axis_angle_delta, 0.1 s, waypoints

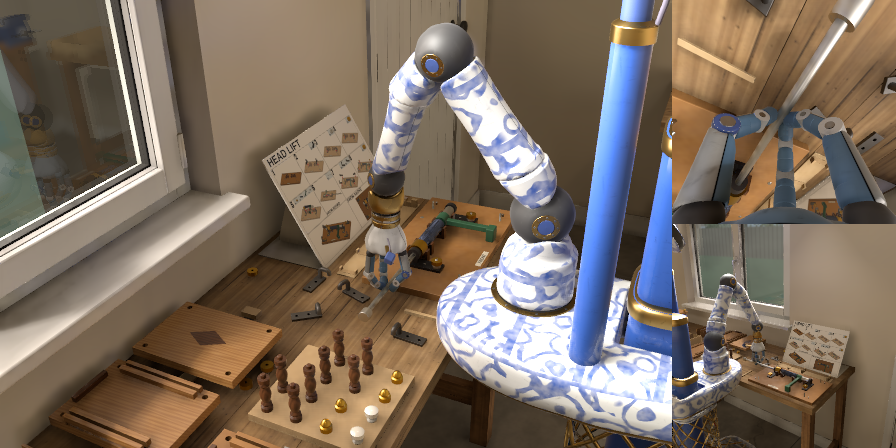R 380 -23 51, 1 3 -100, 100 -1 1, 4, tips 0 -17 146, 6 4 143, -4 5 145. Base. Camera -153 1141 893, 43 -77 -47, -88 -46 -5

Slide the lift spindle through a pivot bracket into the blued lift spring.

position: 0.0 -2.9 0.1; rotation: -0.95 0.29 -0.09 0.4; gripper: 2.1; thumb: 0.0 2.6 -1.5; index: -2.4 -1.5 -2.1; middle: 2.6 -1.8 -2.5
base: 0.0 0.0 0.0
